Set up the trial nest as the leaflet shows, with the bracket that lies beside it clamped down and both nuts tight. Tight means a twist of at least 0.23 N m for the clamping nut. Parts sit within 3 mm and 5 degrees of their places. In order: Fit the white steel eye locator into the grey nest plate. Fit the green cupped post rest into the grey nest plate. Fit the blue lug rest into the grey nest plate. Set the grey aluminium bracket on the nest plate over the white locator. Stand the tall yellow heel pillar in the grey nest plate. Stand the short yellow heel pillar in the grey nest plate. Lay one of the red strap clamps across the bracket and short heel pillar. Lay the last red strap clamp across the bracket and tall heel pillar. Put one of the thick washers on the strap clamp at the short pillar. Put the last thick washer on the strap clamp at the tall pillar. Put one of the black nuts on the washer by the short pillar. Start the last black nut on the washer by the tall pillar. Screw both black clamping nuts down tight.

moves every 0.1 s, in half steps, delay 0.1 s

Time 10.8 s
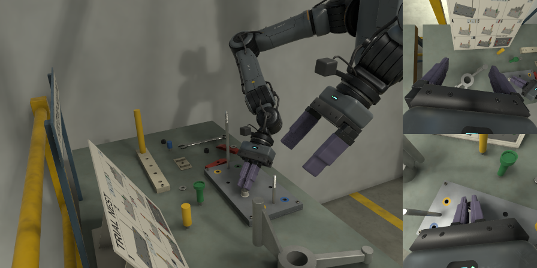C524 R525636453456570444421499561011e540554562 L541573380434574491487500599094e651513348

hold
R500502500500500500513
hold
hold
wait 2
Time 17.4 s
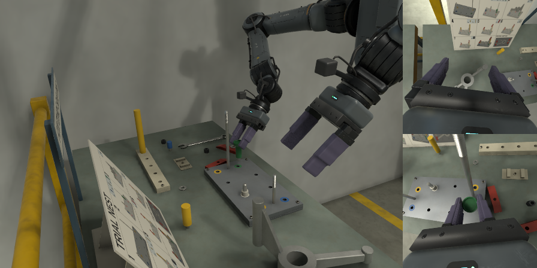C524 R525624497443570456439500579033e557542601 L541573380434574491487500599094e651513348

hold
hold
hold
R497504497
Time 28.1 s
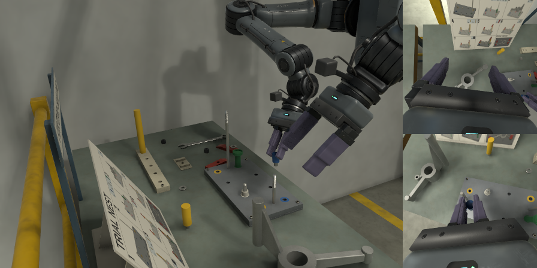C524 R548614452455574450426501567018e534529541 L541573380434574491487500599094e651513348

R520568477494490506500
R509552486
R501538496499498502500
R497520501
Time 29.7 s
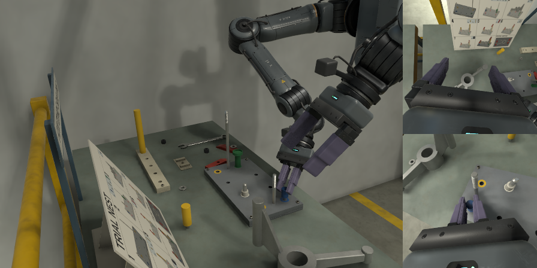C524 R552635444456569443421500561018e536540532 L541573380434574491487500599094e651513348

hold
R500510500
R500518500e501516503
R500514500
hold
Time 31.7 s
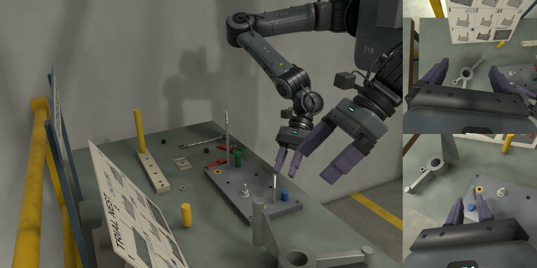C524 R551620447457569441419500559031e534536541 L551583385432573492489500599094e657518347

R450404518503490499500e505422564 L507606504499504504500e501540496
R450406520503488499500e512424569 L505604504501504504500e502542494
R452408519503488499500e517434568 L508608502501502504500
R452408519501490498500e522442565 L508606502499502504500
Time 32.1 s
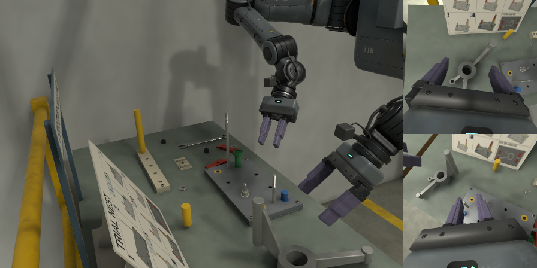C524 R541599451462570439415500552031e535520555 L552606385430571494491500600094e658527346

R452408521501490498500 L504594501499502504500
R448412526502490501500 L500580500
R439428540 L496560501501502503500
R431446554503500499500 L492538500
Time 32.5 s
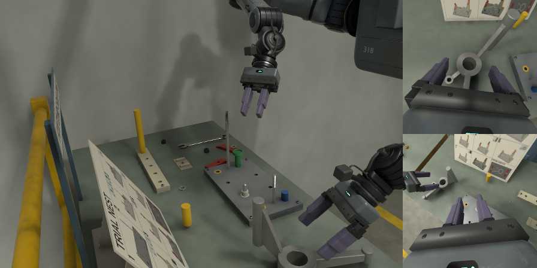C524 R530579457467571437411499546031e541509570 L553626386428570494492500600094e654536346

R427468565501506498500 L494520500
R424486575501510498500e531508562
R425500579503514499500e529512555
R425500579502516501500e527514548
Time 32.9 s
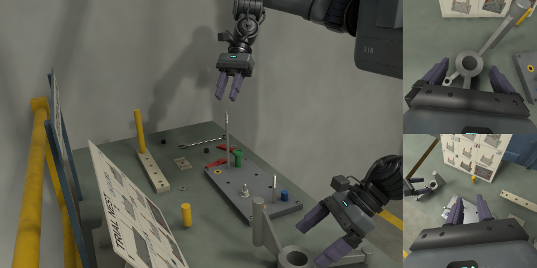C524 R513573472465572440414500551031e548509585 L552630386428569495493500600094e652539347

R424502581503520499500e526512544
R426500584501522498500e525514539
R430502589501528498500e526514537
R437500596503534499500
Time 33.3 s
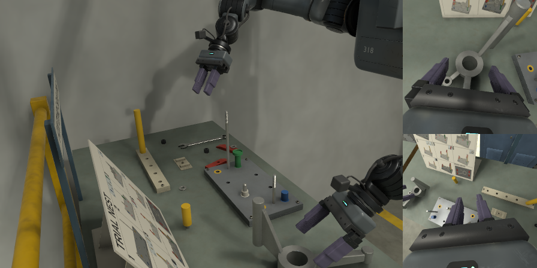C524 R497573491457573447423501564031e554513596 L552630386428569495493500600094e652539347

R446500599502538501500
R456502601502542501500
R466502596501542498500
R472500583501538498500
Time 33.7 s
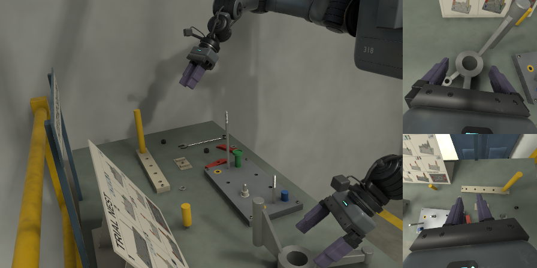C524 R485574513444574462445500584031e560516603 L552630386428569495493500600094e652539347

R479500562502528501500
R488500540502518501500e505496504
R494500519
R496498505500502500500
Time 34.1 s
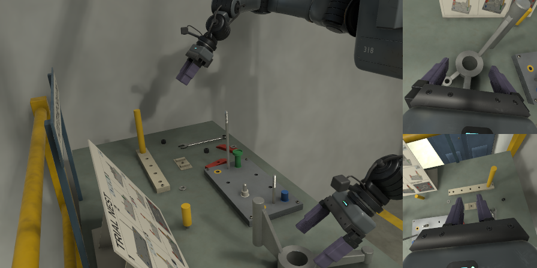C524 R482573525438574474462500592031e563517607 L552630386428569495493500600094e652539347

R500500500
hold
hold
hold
L491512501
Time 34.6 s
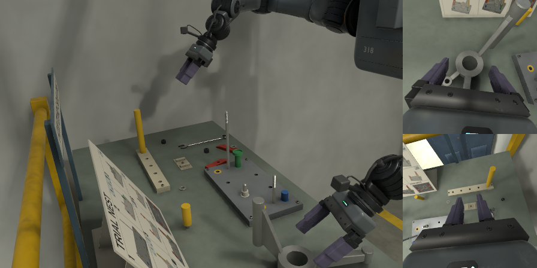C524 R481573525438574474462500592031e563517607 L552630386428569495493500600094e652539347

L481526500500502500500
L479530502
L481528500
L484528499
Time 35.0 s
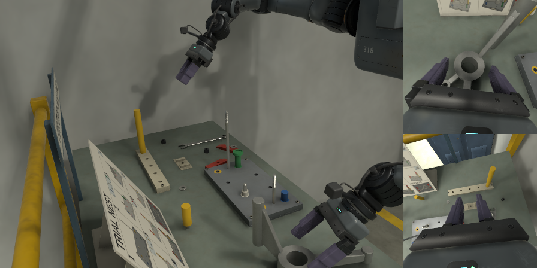C524 R481573525438574474462500592031e563517607 L548634386428569496494500600094e648541348

L484528499
L485526500
L489520501
L494510498
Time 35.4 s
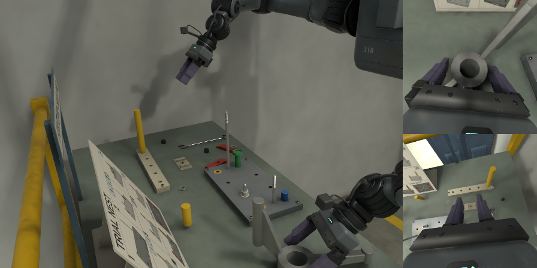C524 R481573525438574474462500592031e563517607 L545641386428569496493500600094e643544350

hold
hold
L501500503498500499460
L500500500498500499460
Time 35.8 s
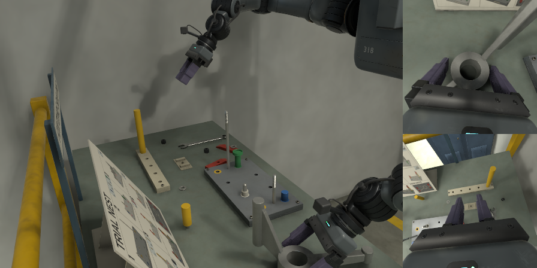C524 R481573525438574474462500592031e563517607 L544642386428569496493500600094e642545350

L500500500500500500460
hold
L500502500500500500460
L500502500500500500490
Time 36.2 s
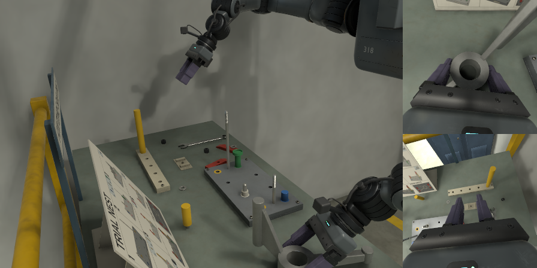C524 R481573525438574474462500592031e563517607 L544642386428569495493500600080e642545350

L500502500500500500490
L500502500500500500490
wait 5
L499480502e504482495
L498456506500502500500e509472492
L489426522501506503500e511464491
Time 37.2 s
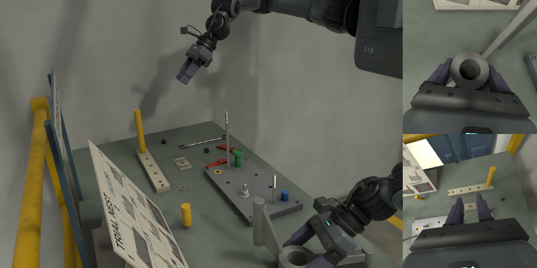C524 R481573525438574474462500592031e563517607 L545641386428570495494501600080e642544350

L486408538501512503500
L483408553501516503500
L481414561501516503500
L482418566501518503500
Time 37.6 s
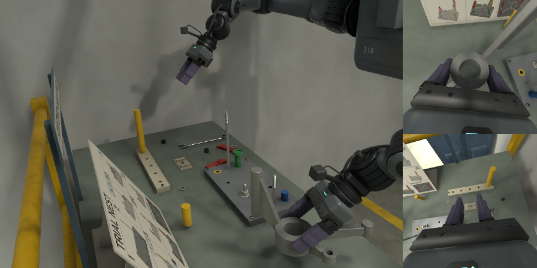C524 R482573525438574474462500592031e563517607 L543625394428570501502501600080e643536349

L481422569501520503500
L480436578502522501500e465468512
L478454585502524501500e453474517
L479472594501526503500e447484521
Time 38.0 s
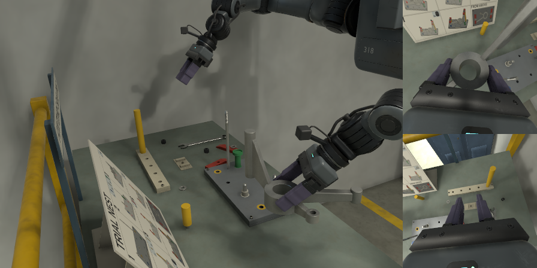C524 R482573525438574474462500592031e563517607 L539610409429570512517500599080e637530350

L480486597501526503500
L480492597502528501500
L480496597502528501500
L480496597502528501500
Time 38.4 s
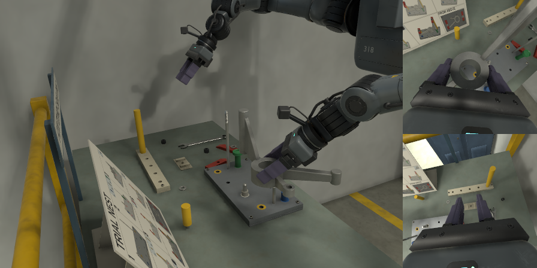C524 R481574525438574474462500592031e563517607 L535607431433569526537500593080e624528356

L480498597502528501500e439500540
L480508597502526501500e439502548
L481520595502526501500
L484532593500528500500
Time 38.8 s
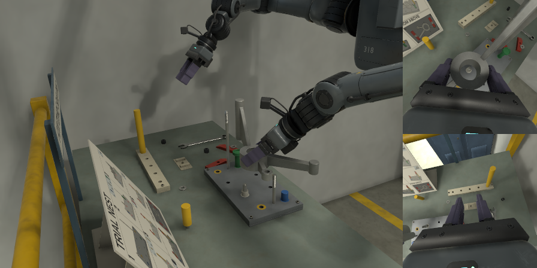C524 R481573525438574474462500592031e563517607 L530608452440569540556500583080e610529366

L482538591500526500500
L485544575502522501500
L491546556502516501500
L496542528502508501500
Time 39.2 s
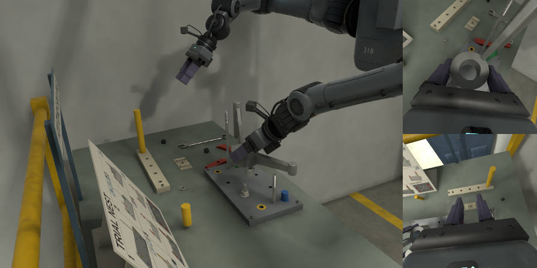C524 R481573525438574474462500592031e563517607 L526618472449570551571500570080e599536379

L498530508
L499514497
hold
hold
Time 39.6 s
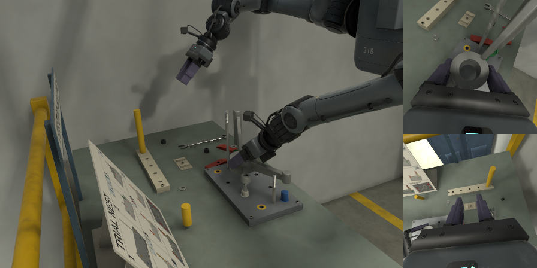C524 R482573525438574474462500592031e563517607 L526625477451569553574500568080e597542383

hold
hold
L499496497
hold
hold
L498494499
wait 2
L499502502503502499500
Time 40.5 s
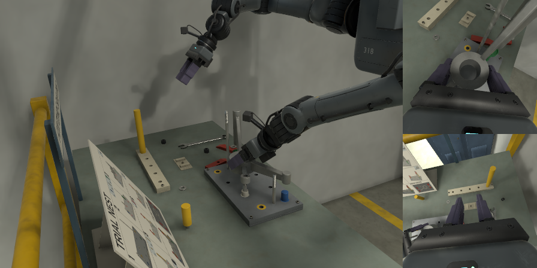C524 R481573525438574474462500592031e563518607 L526625476451569553574500568080e597542383

L499506504
L499506502502500501500
L498502499
L499502497
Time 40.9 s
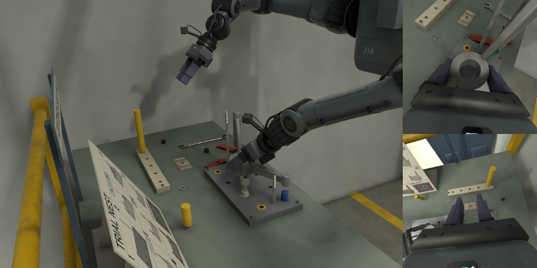C524 R481573525438574474462500592031e563518607 L526627477451569554574500567080e596543383

L500502500
hold
hold
hold
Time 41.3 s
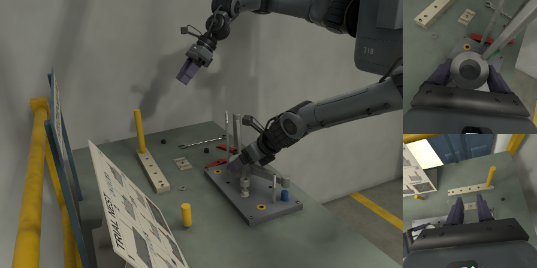C524 R482573525438574474462500592031e563518607 L526628477451569554574500567080e596544383

hold
L498506499
L498516499
L500518500
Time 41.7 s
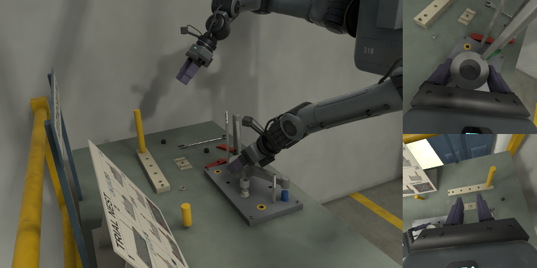C524 R481573525438574474462500592031e563518607 L525630477451569554574500567080e596544384

L501514498
L501508498
hold
hold
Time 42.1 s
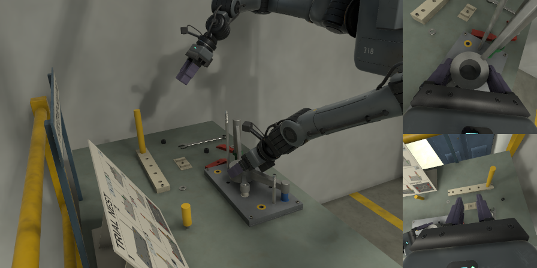C524 R481573525438574474462500592031e563518607 L525633477451569554574500567080e596547385

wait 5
L499500502500500500512
hold
hold
hold
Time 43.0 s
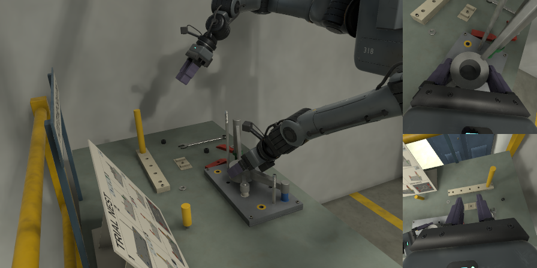C524 R481573525438574474462500592031e563517607 L525633477451569554574500567088e596547385

hold
hold
L501502498
hold
R500500500
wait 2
R477510507499506502516 L503476499e500478494
